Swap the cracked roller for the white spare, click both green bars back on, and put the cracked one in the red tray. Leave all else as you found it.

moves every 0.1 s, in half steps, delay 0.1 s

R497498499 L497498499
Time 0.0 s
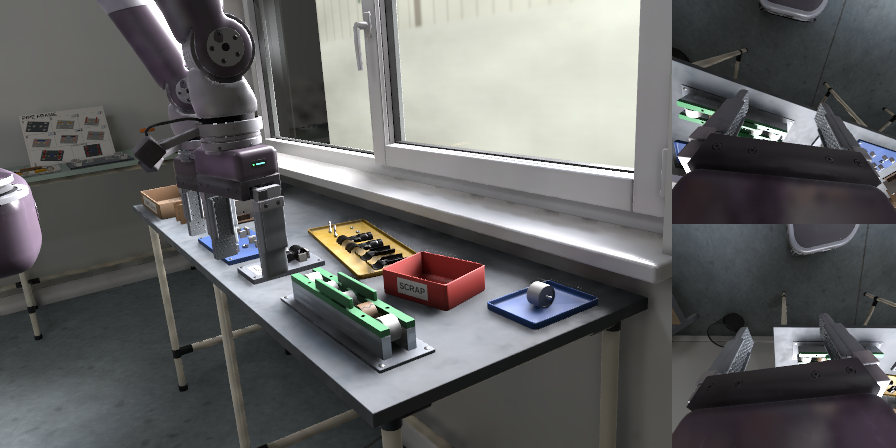C516 R475552406500600500436500577094e445434394 L448564476500600500436500576094e411449467

B503500498
B512502494
B524503489
B536504484
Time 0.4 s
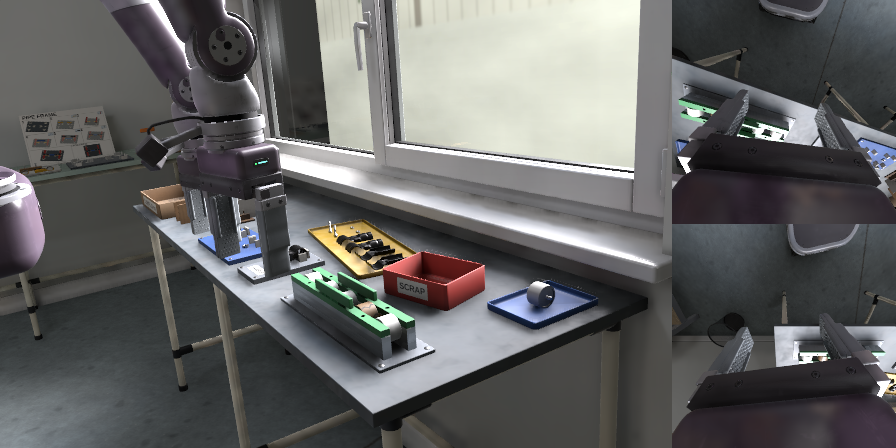C516 R477552407501600501437500578094e446434395 L450563477501600501436500577094e413449468

B546505479
B553506475
B557507473
B559507472
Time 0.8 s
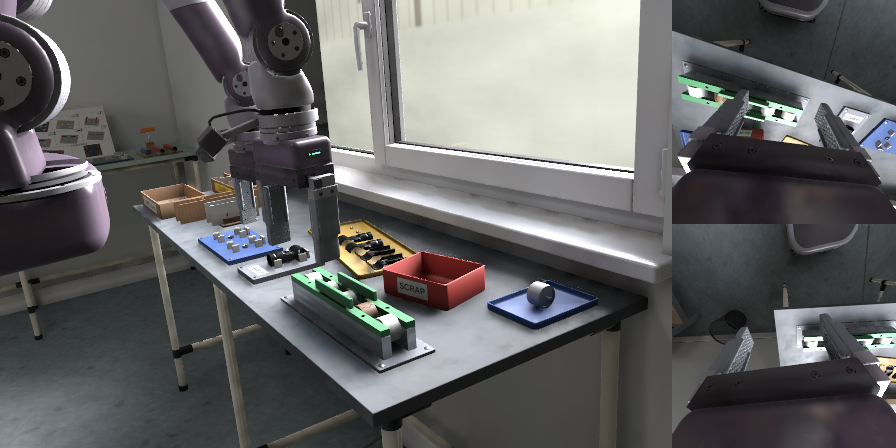C516 R492552415500600500443500582094e459434404 L471564487500600500442500581094e430449479

B558506473
B555506474
B550506476
B542505480
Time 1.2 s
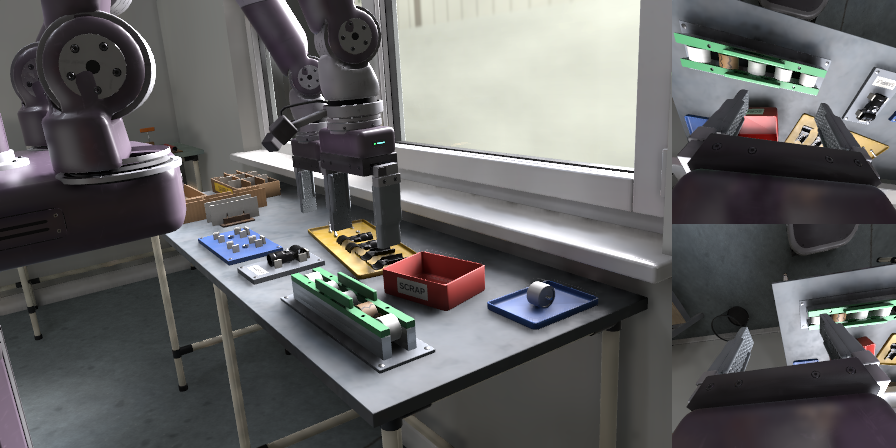C516 R510553424500600500450500586094e476434415 L495564497500600500449500586094e454449492

B532504485
B520502491
B509501496
hold
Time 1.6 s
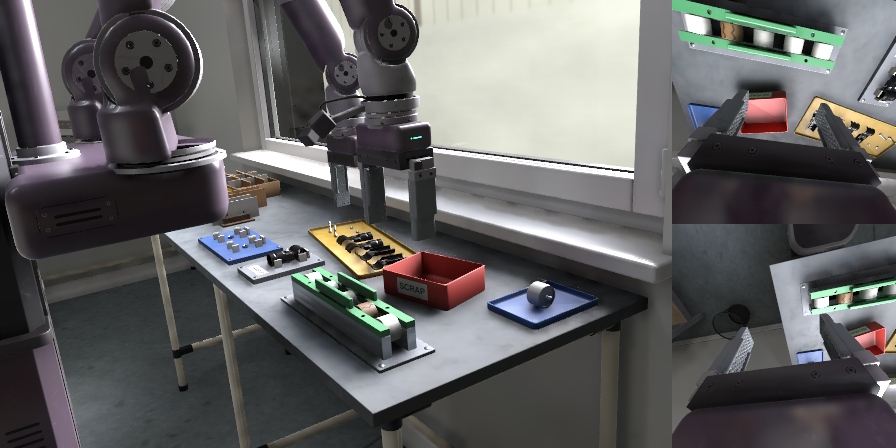C516 R520553427500600500453500588094e487433421 L507564501500600500452500588094e468448499

hold
L499500503
hold
hold
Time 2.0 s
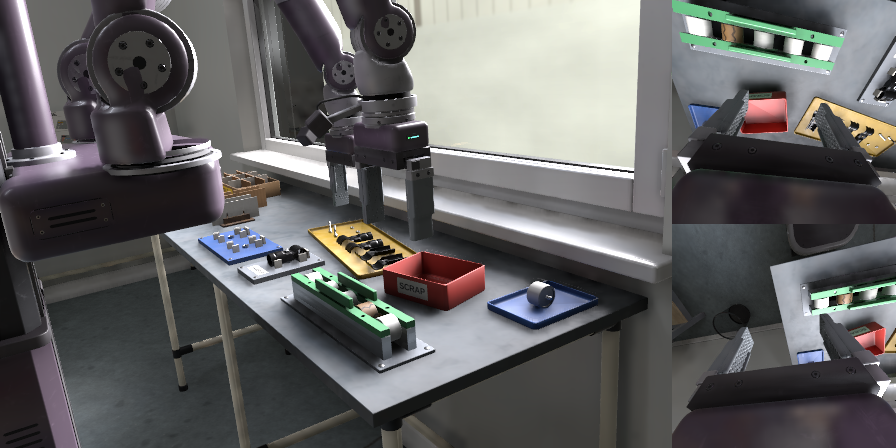C516 R519552426500600500453500588094e487433421 L506564500500600500452500588094e469449499

hold
hold
hold
hold
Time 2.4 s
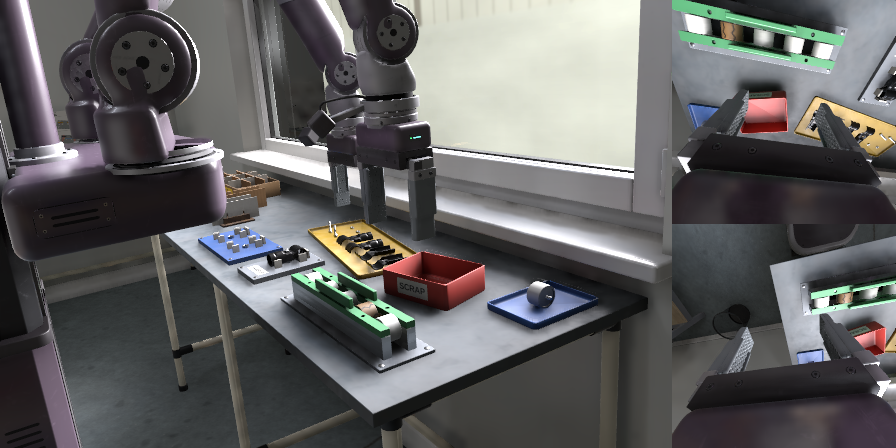C516 R519552427500600500453500588094e487433421 L507564501500600500452500588094e469449499

R498502501500492500460 L497500499500506500460
R499506503500482500460 L497504495500516500460
R498514505500468500460 L496508489500530500460
R497520506500452500500 L495510482500542500475
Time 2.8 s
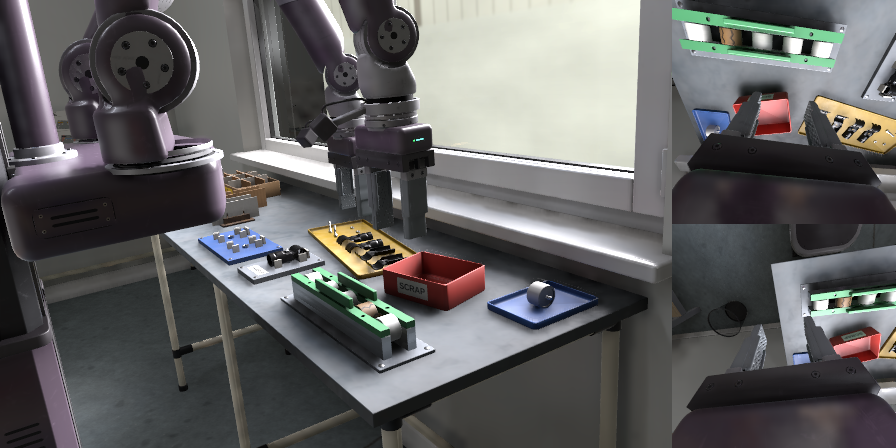C516 R520554427500600500445500583040e488434421 L507565500500600500460500592052e469449499

R497524506500442500500 L494512481500552500500
R498526508500436500500 L495514478500560500500
R498528508500434500500 L494516476499562498500
R498528508501434497500 L492516477499562498500
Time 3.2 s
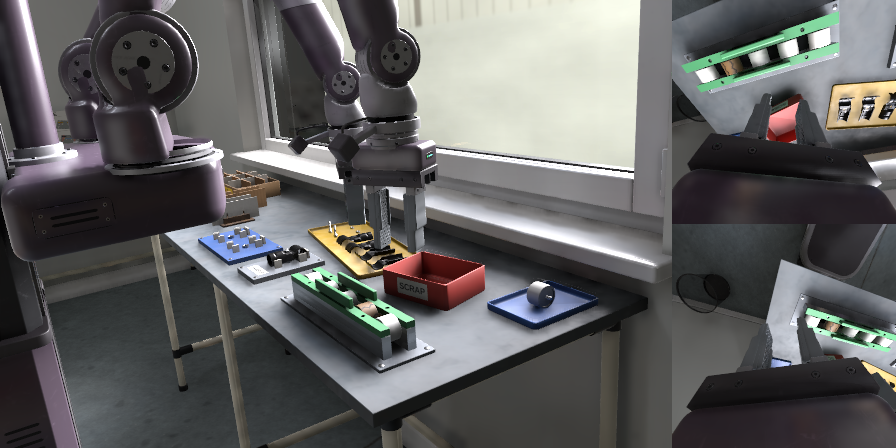C516 R520560429500600500414500550037e492438423 L506568495500600500501500600036e470451496

R499526510501434497500 L492514477500562500500
R496526509500434500500 L492514477500562500500
R498528508500434500500 L494516476500562500500
R498528508500436500500 L495518478500562500500
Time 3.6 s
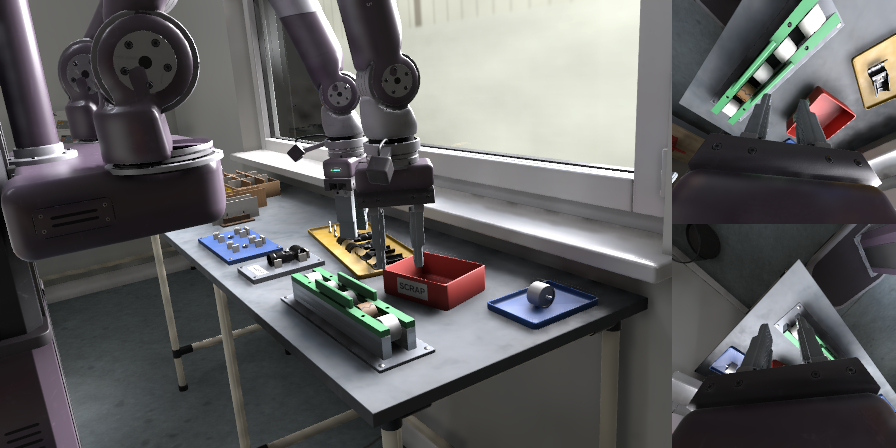C516 R519566430500600500400500501037e497443425 L505572490500600500548500588036e471453493

R498524508500440500500 L494518481500562500500
R499520507502446499500 L493518483500558500500
R498514505502462499500 L494526485498546501500
R497508502500478500500 L494536485497534499500
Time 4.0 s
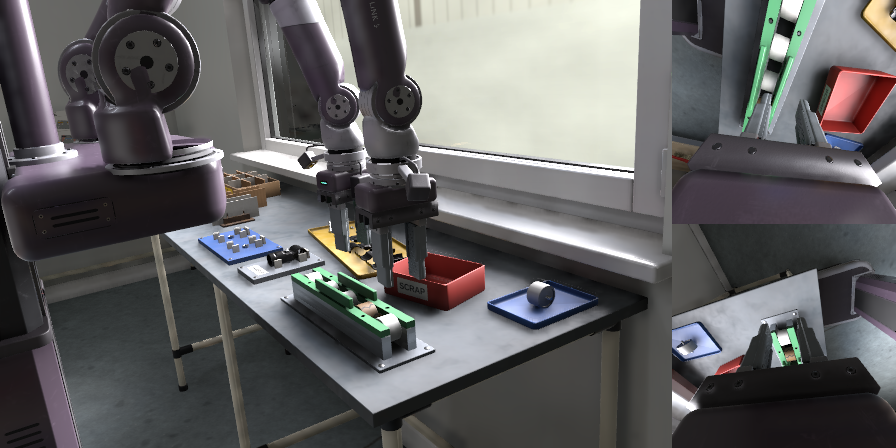C516 R520572432500600500409500459037e501447427 L504576485500600501581500558036e473457489

R497504502499490498500 L496534489499518498500
L495528496
L497514499
R498496501500500500500
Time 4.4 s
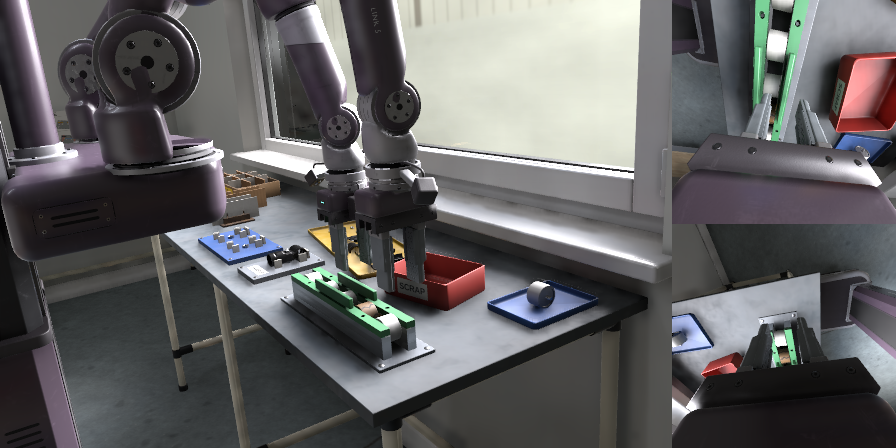C516 R520573432500600500412500453037e502449428 L504583483500600500588500548036e475463487

hold
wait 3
R496498500 L497498502
hold
R497496502
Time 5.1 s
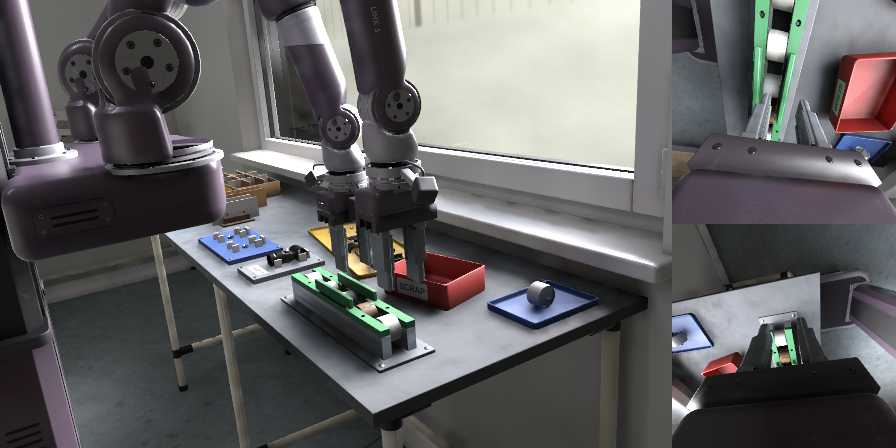C516 R520573432500600500412500453037e502448428 L504584483500600500587500548036e475463487

hold
hold
hold
L497506499
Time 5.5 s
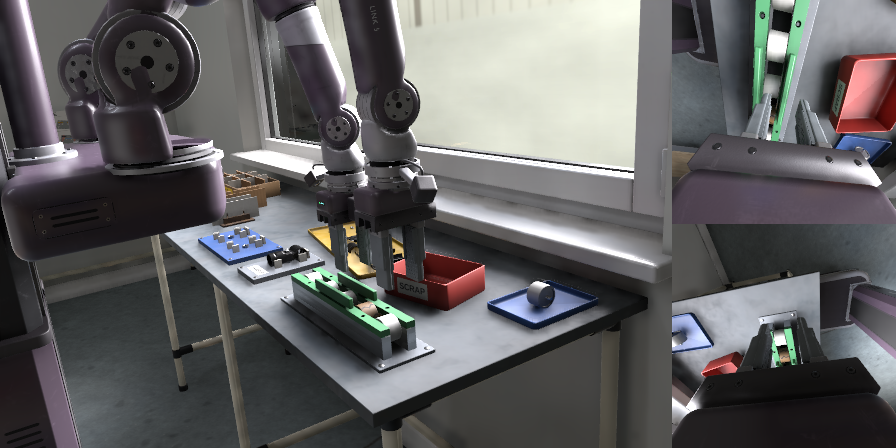C516 R520573432500600500412500453037e501448428 L503584484500600500587500548036e475463487

L496518500
L497532502
L499538503
L498532501
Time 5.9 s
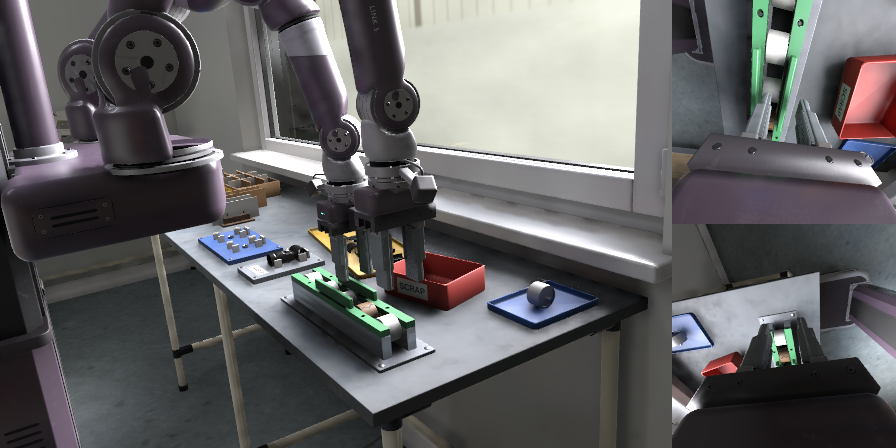C516 R519573432500600500412500453037e501448428 L503589484500600500587500548036e477467487

L498522501
L498510501
hold
hold
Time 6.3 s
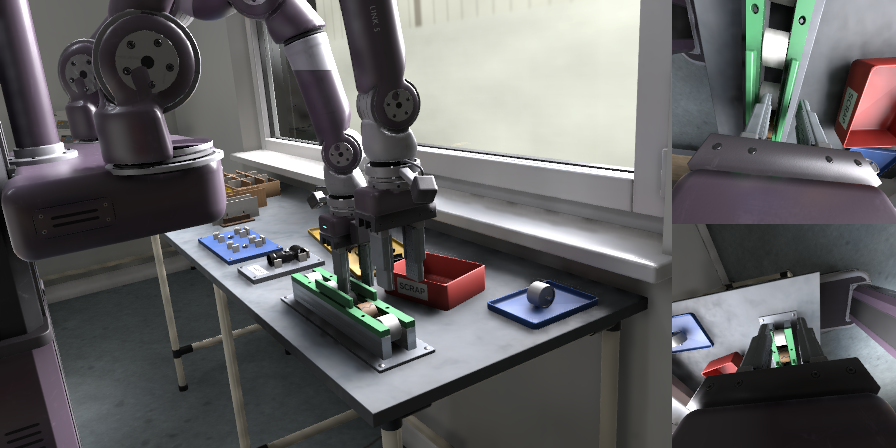C516 R520573432500600500412500453037e501448428 L504593484500600500587500548036e479471487

L497500499500500500464
hold
L498498501
hold
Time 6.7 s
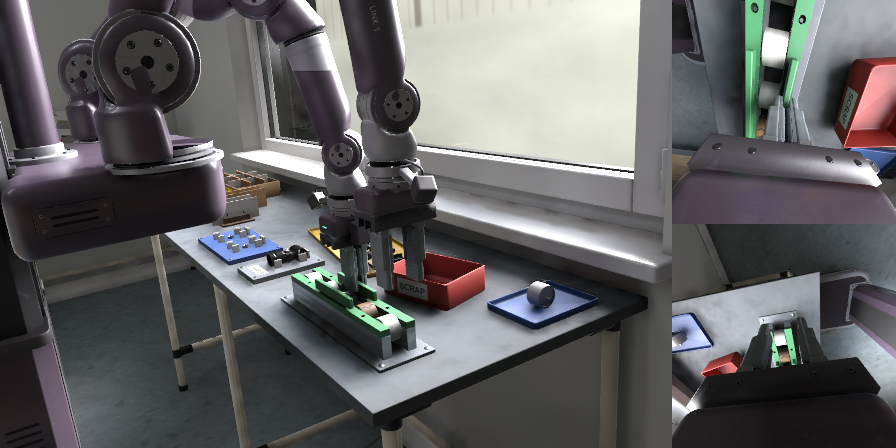C516 R520573432500600500412500453037e501448428 L504593484500600500587500549007e479472487

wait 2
L498486501
L498474501
R496498500 L499456503
L498452505
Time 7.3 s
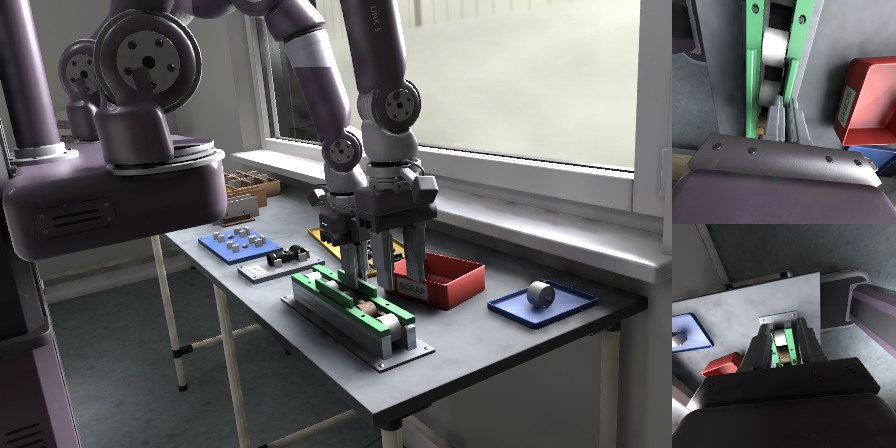C516 R520573432500600500412500453037e501448428 L504591484500600500587500548007e478469487

R492500511 L491446521
R486500524 L479444544
R474500544 L465460565
R462500564 L453482581
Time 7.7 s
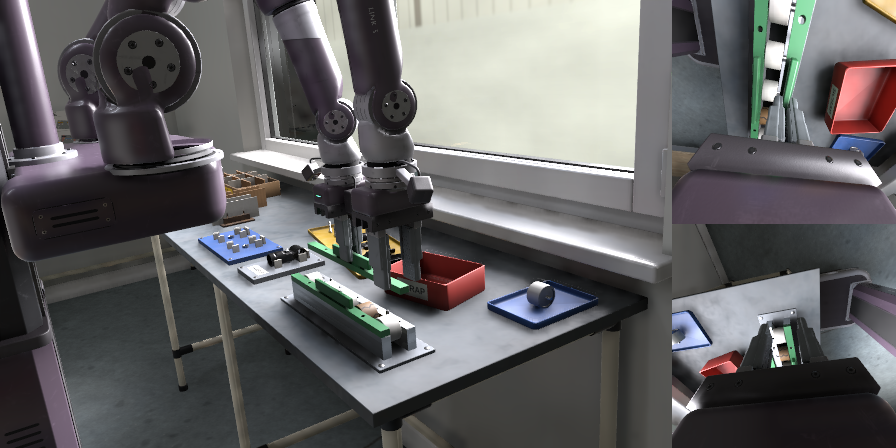C516 R519573434500600500412500453037e501448430 L502581487500600500587500548007e474459491

R456500577 L448492588
R453502584 L450492587
R451504584 L449492585
R451504584 L447492586
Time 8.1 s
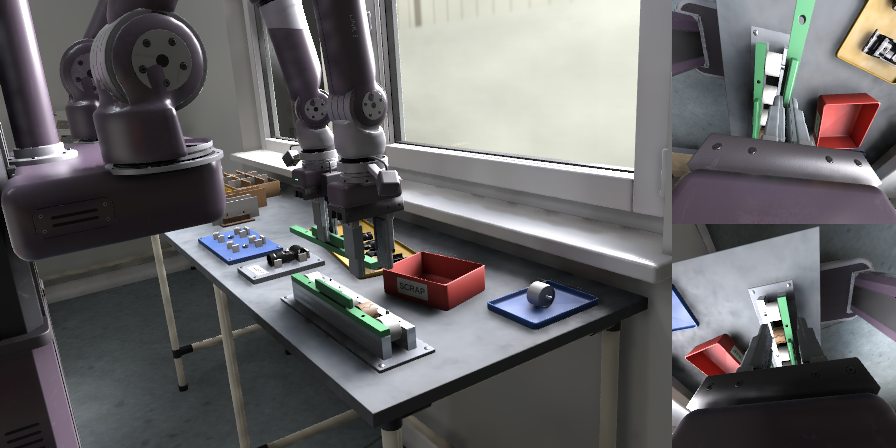C516 R510574451501600499412500453037e495449442 L492577507500600499587500548007e469454504

R452502586 L447492586
R453506584 L451492584
R459524571 L452494579
R470540553 L459494571
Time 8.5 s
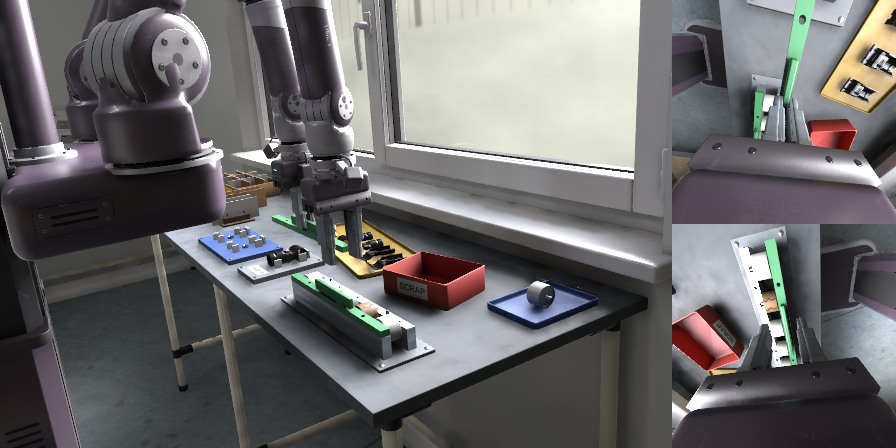C516 R499575470501600499412500453037e486451456 L481575525500600499587500549007e463451519

R483538528 L470494549
R493528508 L480496530
R497514499 L489498513
hold
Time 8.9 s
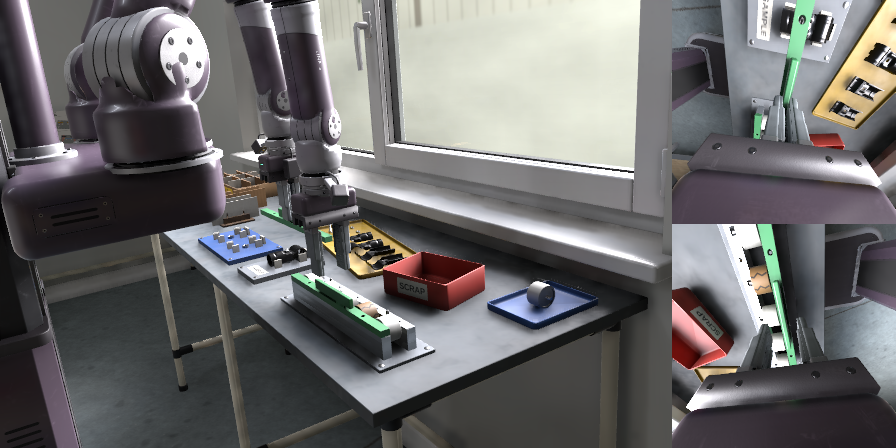C516 R495583478500600499412500453037e485458463 L474574537500600500587500549007e458450527

hold
hold
hold
hold
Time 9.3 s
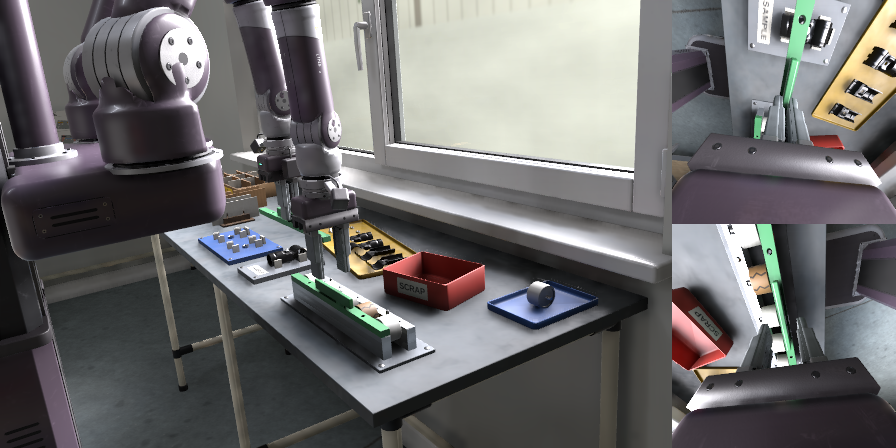C516 R495583478500600500412500453037e485459463 L474574537500600500587500549007e458450527

L501498497
R501500497 L500498496
hold
hold
hold
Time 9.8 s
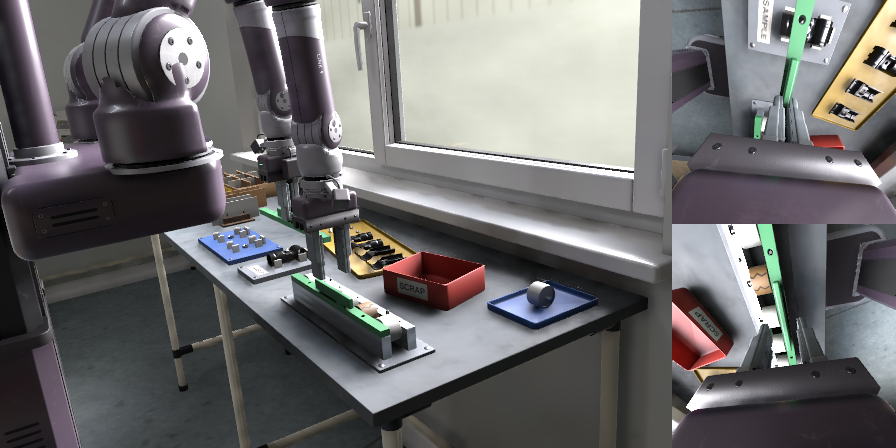C516 R495584477500600500412500453037e485459463 L474574537500600500587500549007e458450527

R499506498
R498518501
R499530503
R499536503
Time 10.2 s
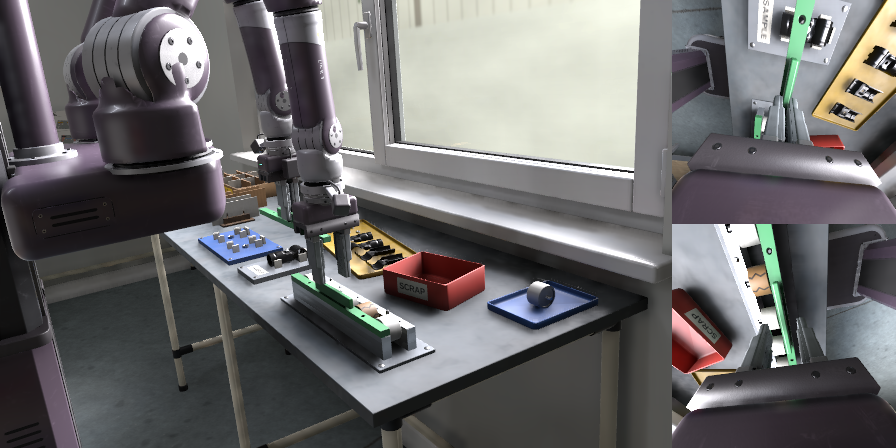C516 R495586478500600500412500453037e486461464 L474574537500600500587500549007e458450527

R500532500
R500522500
R498510501 L499498498
hold
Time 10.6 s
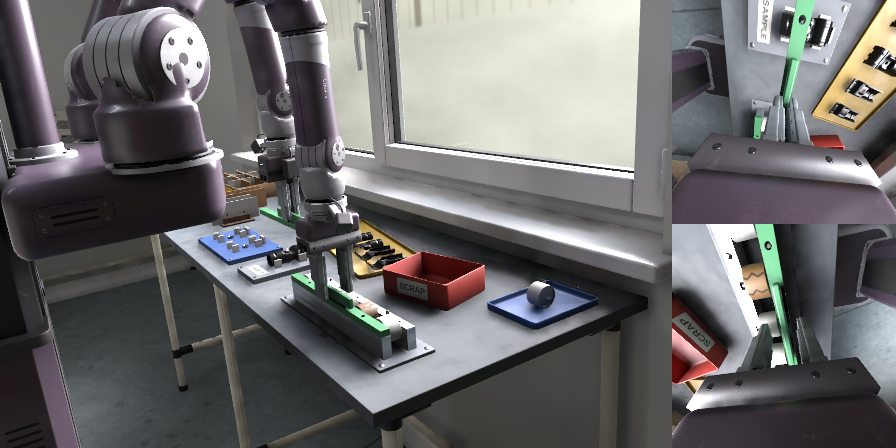C516 R496593478500600500412500453037e487467467 L474574537500600500587500548007e458450527

R499498498
R499498498500500500463
hold
hold
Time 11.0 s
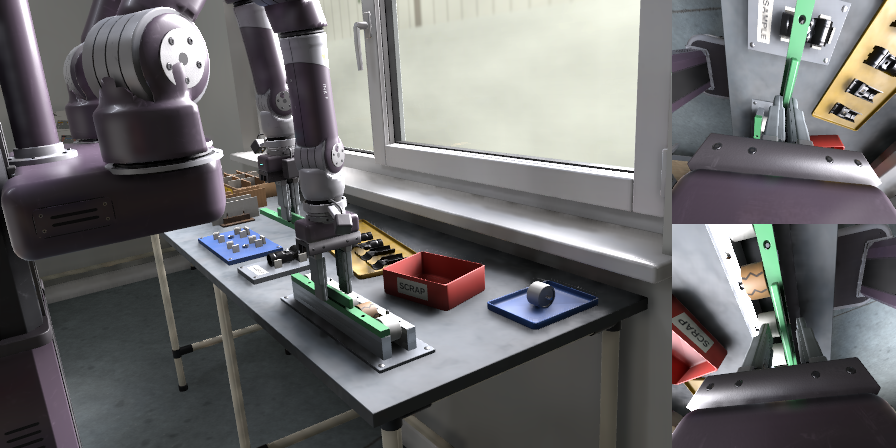C516 R495593478500600500412500453019e487468467 L474574537500600500587500548007e458450527

hold
hold
hold
R499486498
R499472498
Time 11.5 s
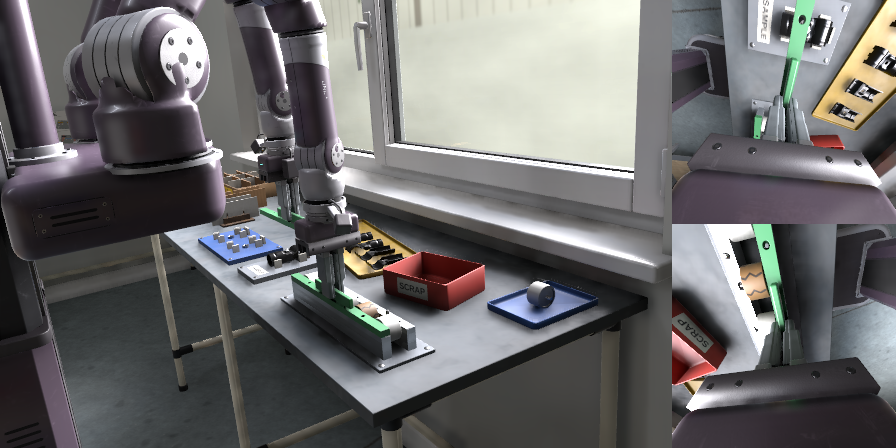C516 R495593478500600499412500453007e487468467 L474574537500600500587500548007e458450527

R495456496
R485452490
R453470473
R430502461e459498493 Le501500502
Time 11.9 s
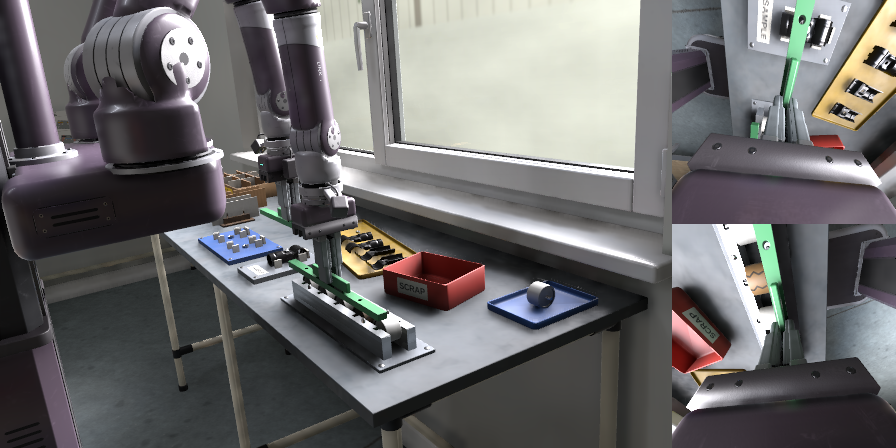C516 R494585478500600500412500453007e485460464 L474574537500600500587500548007e458450527

R447546470
R474580482
R492576493
R498556497
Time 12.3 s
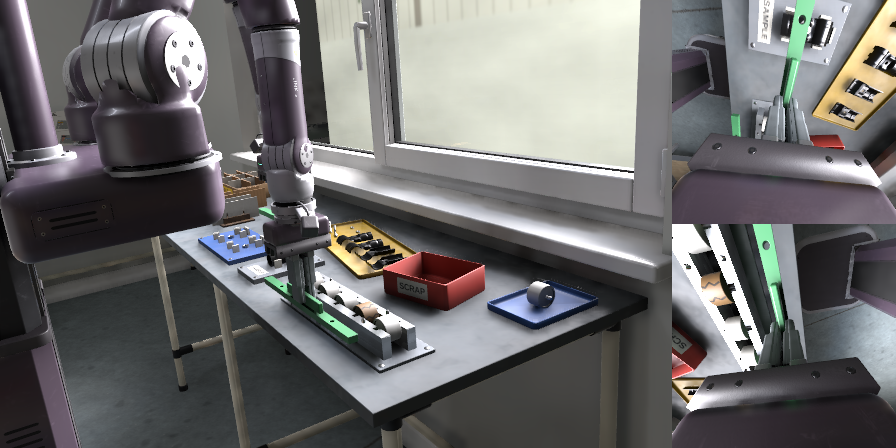C516 R483594472500600500412500453007e480468467 L474574537500600500587500549007e458450527

R499536498
R498522497
R499510498
hold
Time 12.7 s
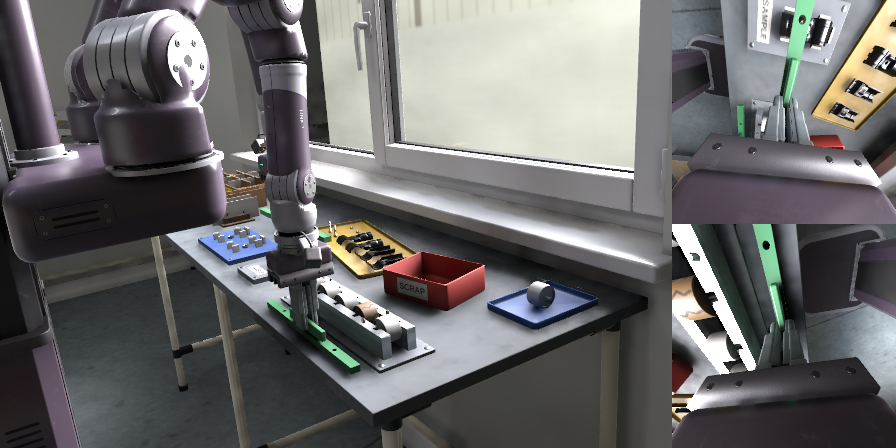C516 R483604472500600500412500453007e481477469 L474574537500600500587500548007e458450527

hold
R499500498502500499529
hold
hold
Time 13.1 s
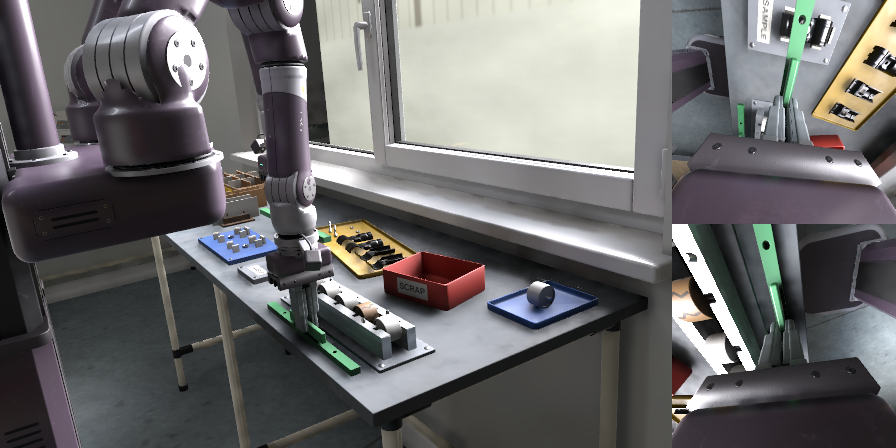C516 R483604472500600500412500453007e481477470 L474574537500600500587500548007e458450527

hold
hold
hold
R500496500
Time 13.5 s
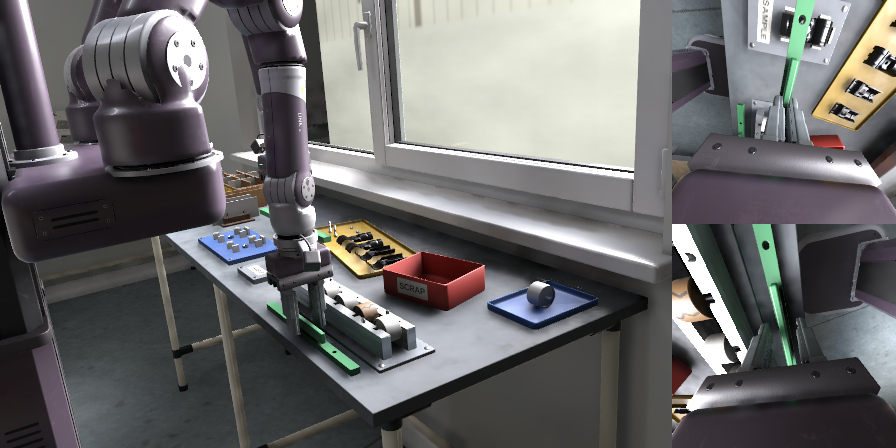C516 R483604472500600500412500452036e481477470 L474574537500600500587500548007e458450527

R500486500
R499474498
R498452497
R503432498e500434491 Le499500498
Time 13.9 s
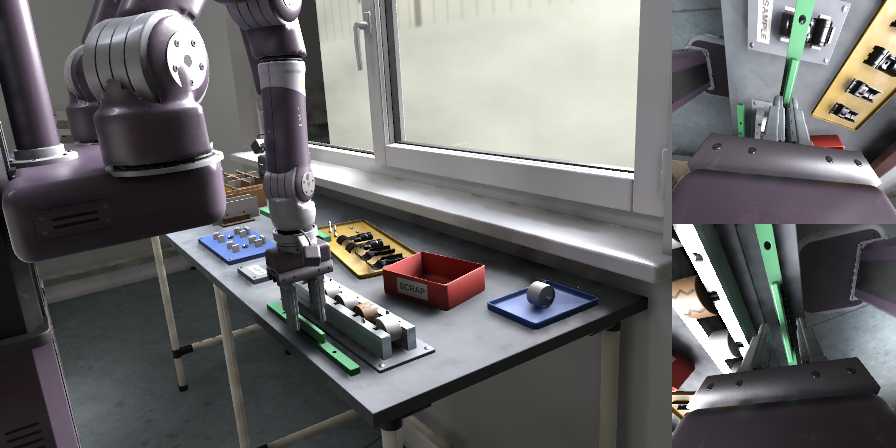C516 R483601472500600501412501453036e481474469 L474574537500600500587500548007e458450527

R520426496
R544432492
R567456485498500501500
R583482484
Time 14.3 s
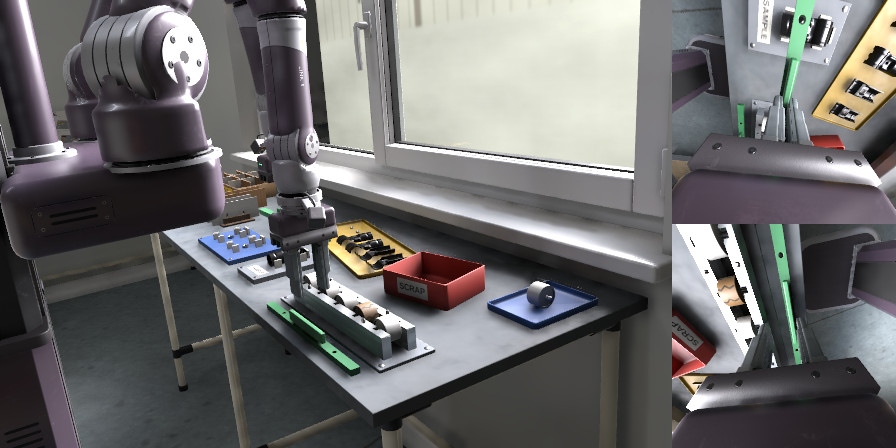C516 R488586471501600501412501453036e483460463 L474575537500600500587500548007e458450527

R581504485
R568512487
R541518491e541520500 Le499500498
R516520496
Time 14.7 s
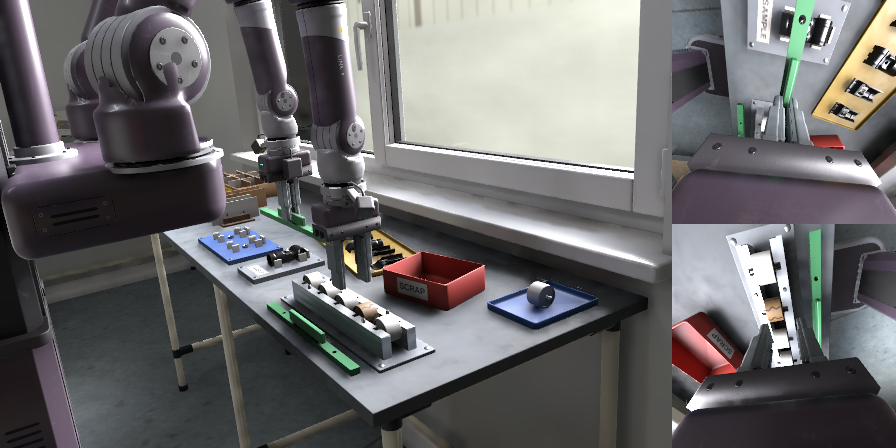C516 R503585468500600500412500453036e494460457 L474574537500600500587500549007e458450527

R503514498
hold
hold
hold
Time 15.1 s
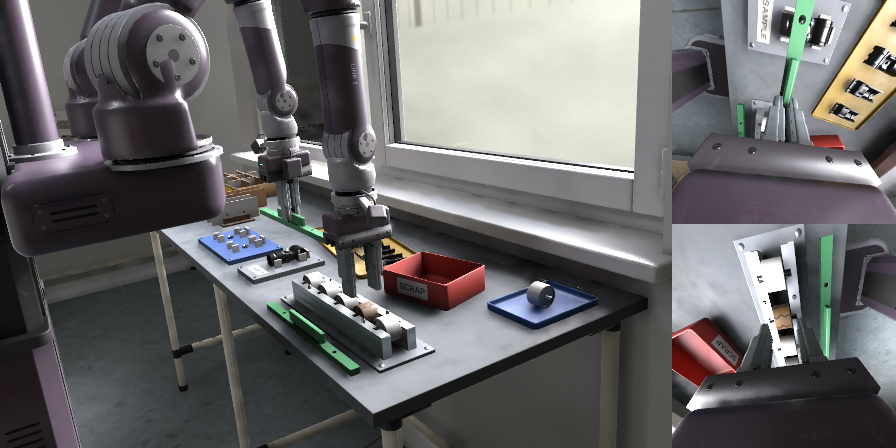C516 R507589467500600500412500453036e498463459 L474574537500600500587500548007e458450527

R500506500
R502516499
R502528499e502530499 Le500498500
R502534499e500536496 Le501500502
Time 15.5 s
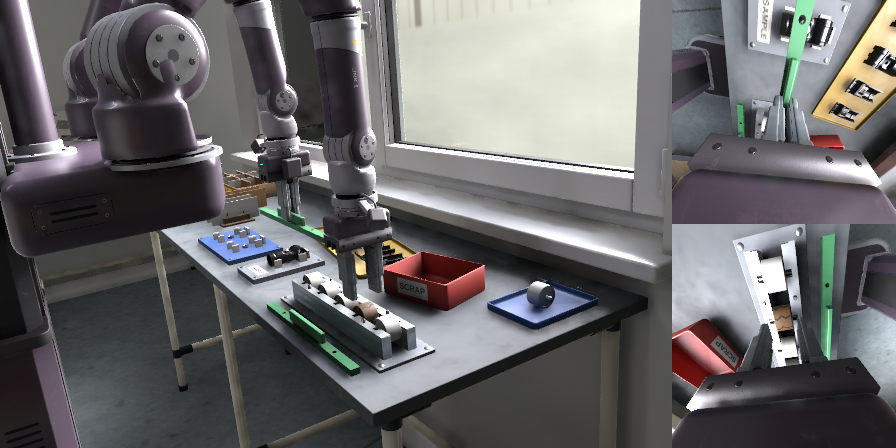C516 R508590467500600500412500453036e498465459 L474574537500600500587500548007e458450527

R501528497e501530497 Le501500502
R499518498e502520499 Le502500503
R500508500e503510501
R499502498e503504501
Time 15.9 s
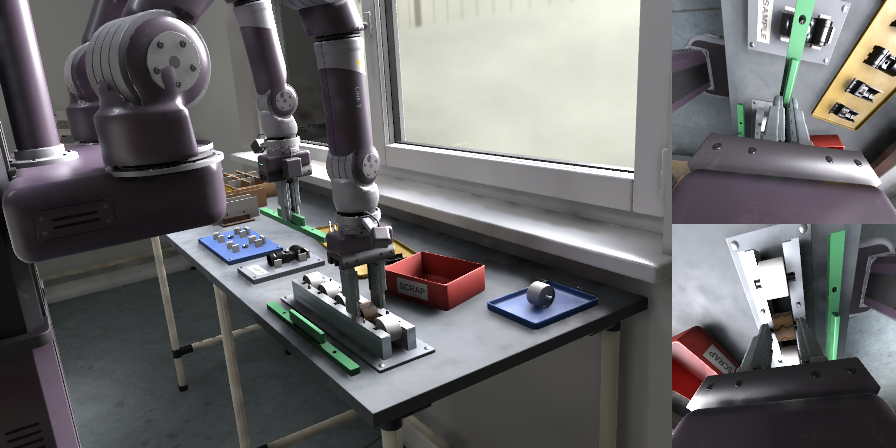C516 R508597467500600500412500453036e498471459 L474574537500600500587500548007e458450527

Re502502499
R497498499500500500478
R497498499
hold
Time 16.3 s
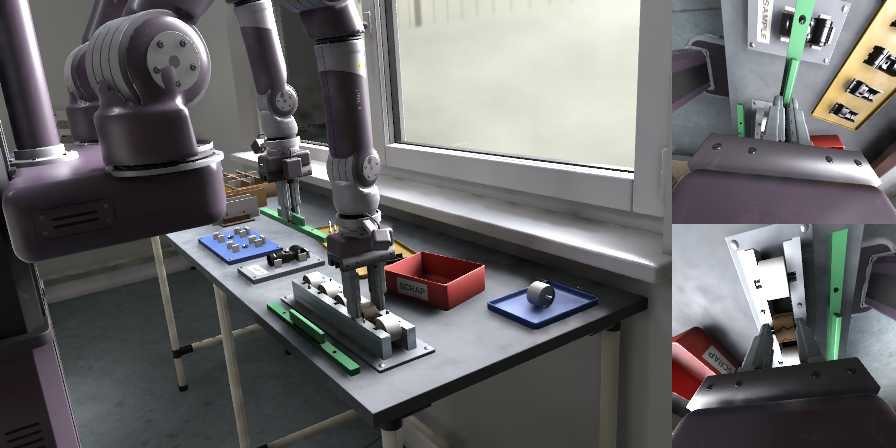C516 R508597467500600500412500453025e498471459 L474574537500600500587500549007e458450527

hold
hold
hold
R500486500
R500470500500502500500
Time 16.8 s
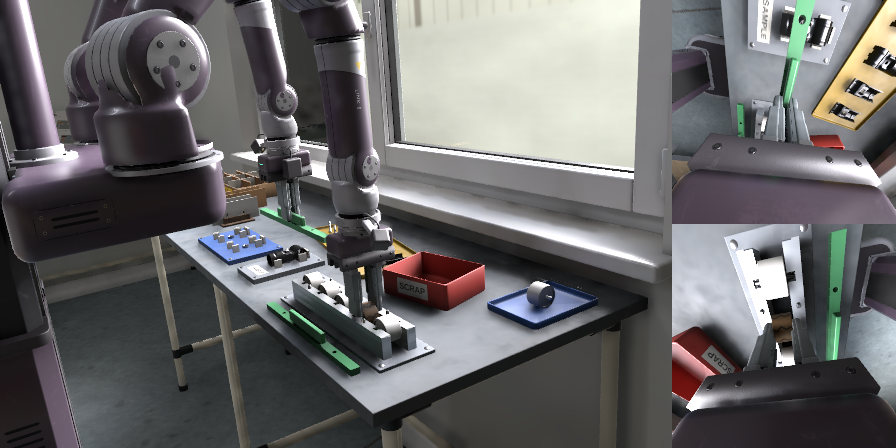C516 R508597467500600500412500453025e498471459 L474574537500600500587500548007e458450527

R500446500502506499500
R504428503502514499500
R523436524500532500500
R543458549498550501500
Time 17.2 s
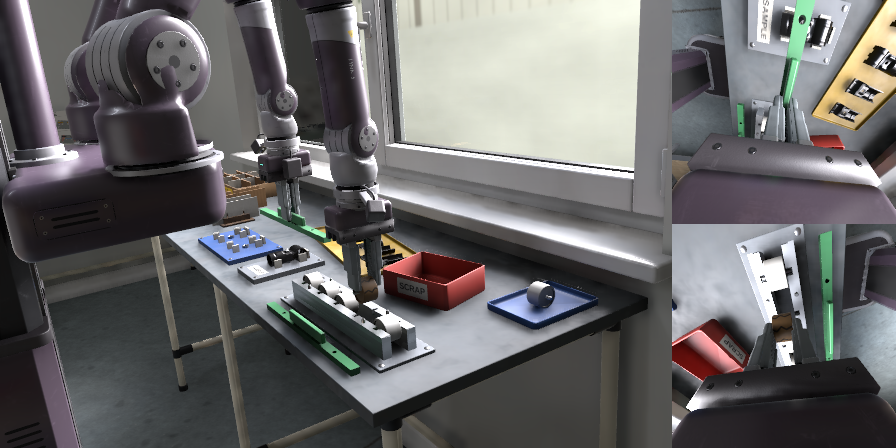C516 R509585468501600501408501461025e496462456 L474574537500600500587500548007e458450527

R562484571500558500500
R573502583500558500500
R579510589500556500500
R577510585502554499500
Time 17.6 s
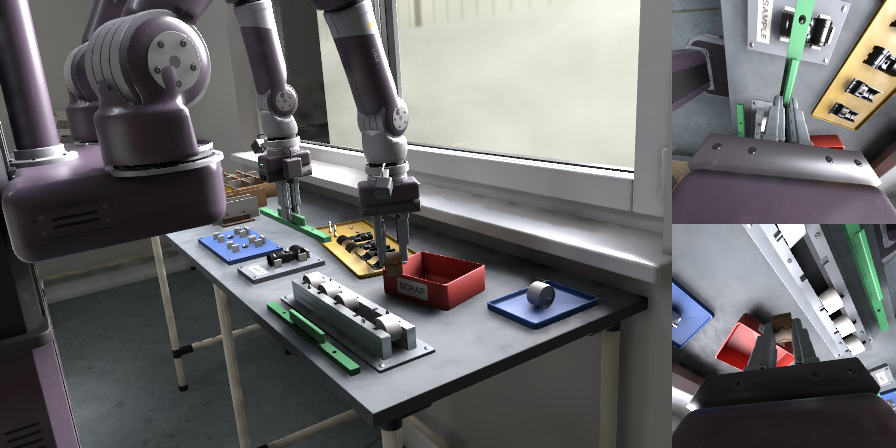C516 R524582485499600499400499503025e498463460 L474574537500600500587500548007e458450527

R570508578503550498500
R561508569503546496500
R543506549501532497500
R525502529502518499500
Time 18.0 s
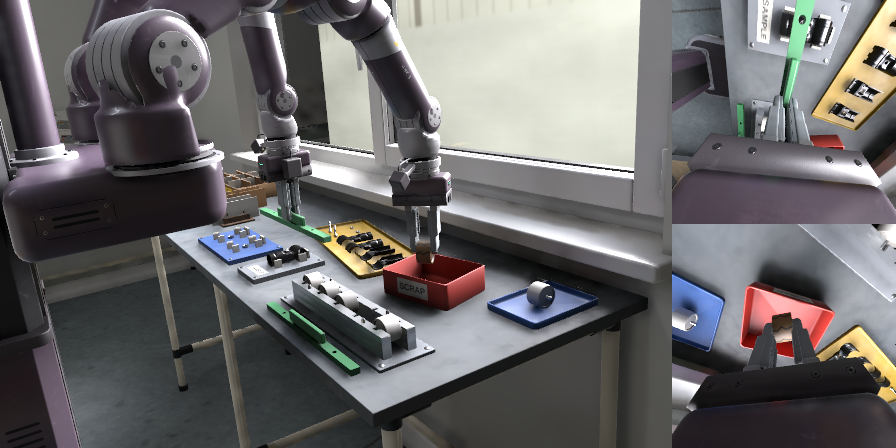C516 R537584500500600499407500536025e504476466 L474574537500600500587500548007e458450527

R512500514502508499500
hold
hold
hold
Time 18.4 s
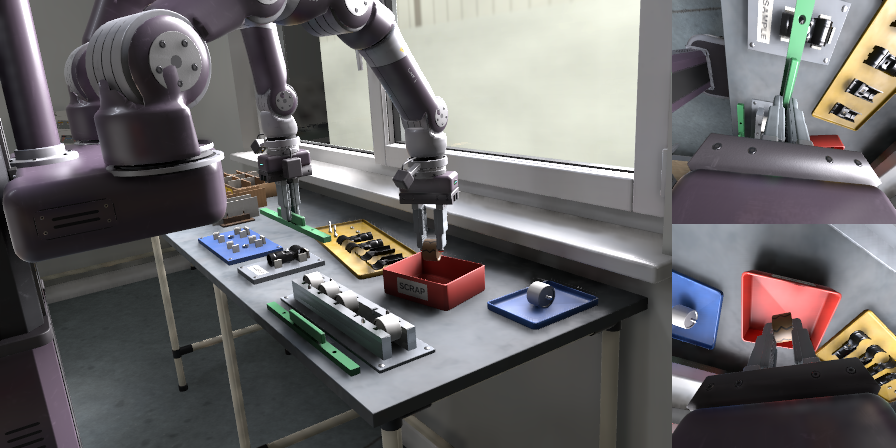C516 R541584504500600500410500544025e505480468 L474574537500600500587500548007e458450527

R500508500
R501520502
R502538503
R503554505
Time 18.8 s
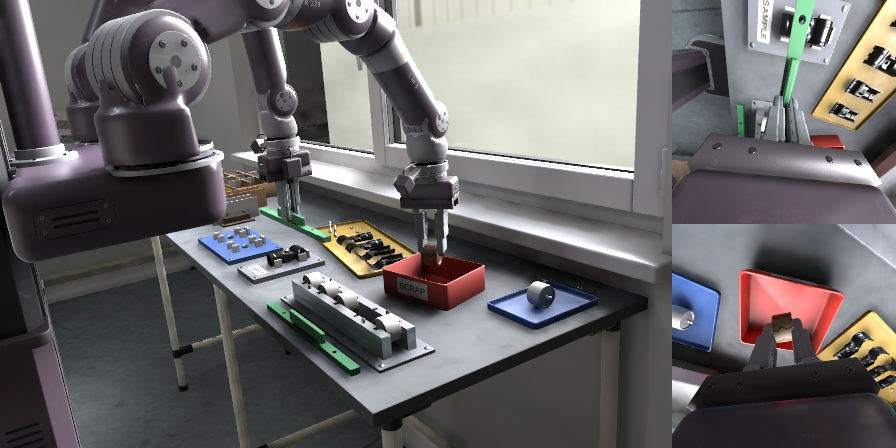C516 R541588504500600500410500543025e505482468 L474574537500600500587500549007e458450527

R506552506
R505542504
R501528502
R500518500
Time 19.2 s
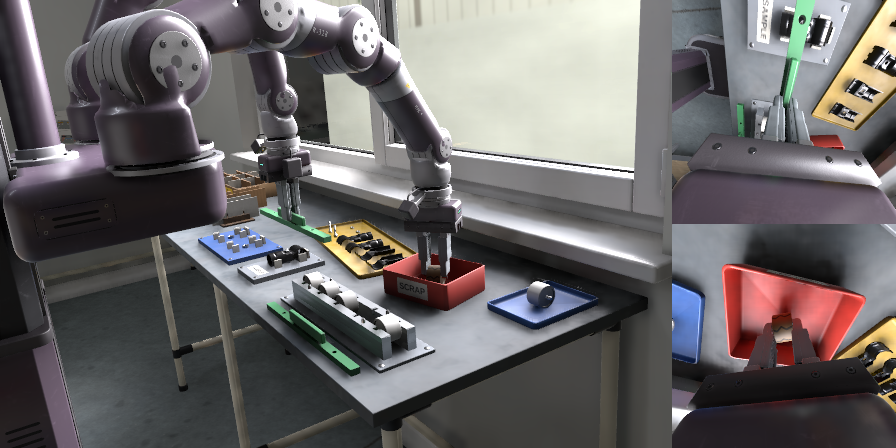C516 R542599506500600499410500543025e506493470 L474574537500600500587500548007e458450527

hold
hold
hold
R500498500
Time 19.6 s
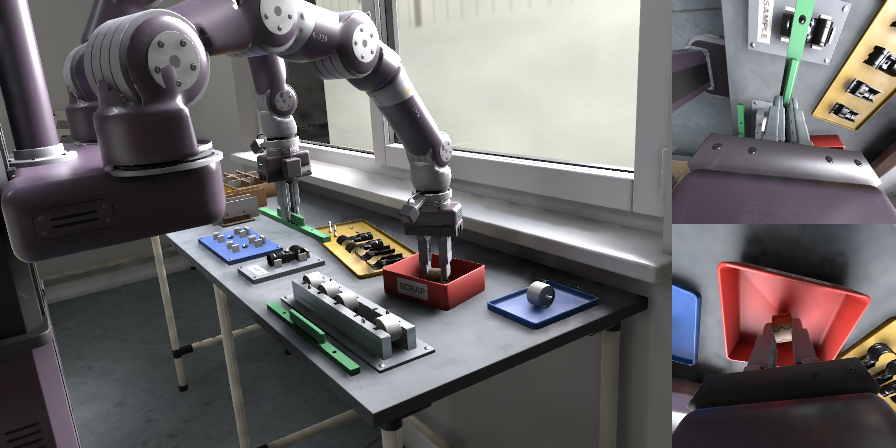C516 R543600506500600500410500543025e506495470 L474574537500600500587500548007e458450527

hold
hold
R498498497
R498500497500500500515
